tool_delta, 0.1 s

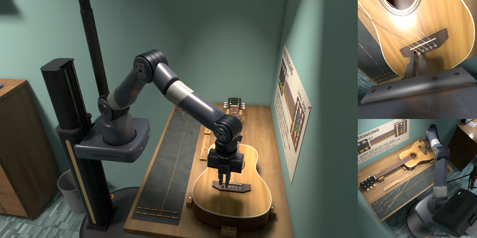R 126 693 672, 0 100 1, 95 0 -32, 10. Base. Camera 816, -2 54 84, 100 4 0

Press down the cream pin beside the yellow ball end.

R500499506500500494500 B500500500
